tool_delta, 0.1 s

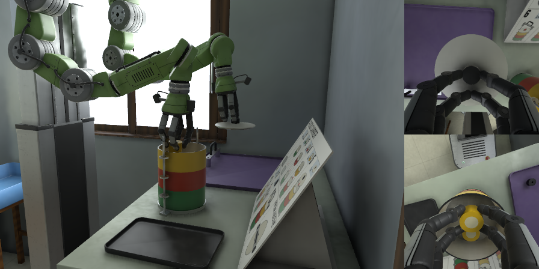R -76 198 893, -8 100 5, 52 0 86, 19, tips 19 -18 147, 18 18 146, -18 18 146, -18 -18 146. L 101 152 1098, 15 99 -5, -26 0 -96, 25, tips 18 20 147, 18 -21 147, -18 -6 142, -18 5 142. Base. Camera 384, 0 19 98, 100 -1 0

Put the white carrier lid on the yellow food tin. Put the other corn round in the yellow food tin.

R496500528500501500485t500503499i500495499m500495499r500505499 L502500501500500500485t500482494i500526490m500510495r500490495 B500500500
